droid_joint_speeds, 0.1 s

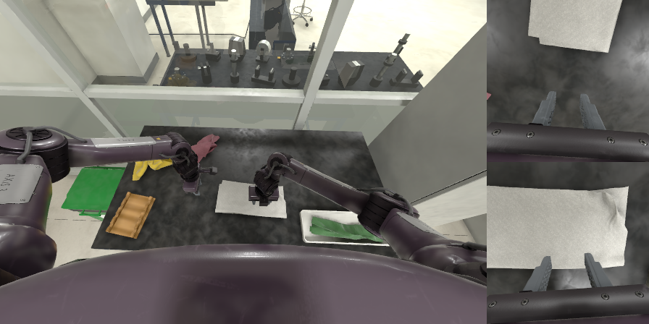R joints 35 24 -67 82 -73 -48 130, 394 -75 871, 2 0 -100, -1 -100 0, 50. L joints 72 36 -113 85 -55 -12 47, 446 196 892, 0 0 -100, -100 3 0, 36. Torso joints 925. Base. Head 0 58. Camera 126 1 1622, 53 0 -85, 0 -100 0

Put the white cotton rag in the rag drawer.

[0.16, -0.52, -0.04, -0.88, 0.30, 0.09, -0.28, 0.54, 0.00, 0.00, 0.00, 0.01, 0.00, 0.00, 0.00, 0.67, 0.000, 0.000, 0.000, 0.00, 0.00, 0.00]
